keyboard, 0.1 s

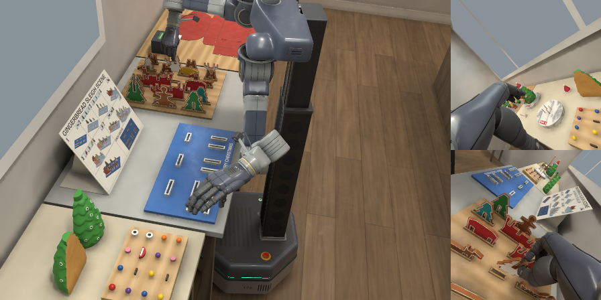R -169 1180 1986, 0 100 0, -18 0 -98, 0, tips 15 37 125, 16 55 126, 6 44 69, -10 42 61, -21 40 55. L 10 960 873, -39 88 -28, 72 48 50, 96, tips 15 12 123, 21 -106 124, 4 -106 125, -13 -107 122, -28 -104 102. Base. Camera 2128, 4 66 75, 100 -6 0

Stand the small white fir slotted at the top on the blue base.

L> d1 B -6 -4 0.1
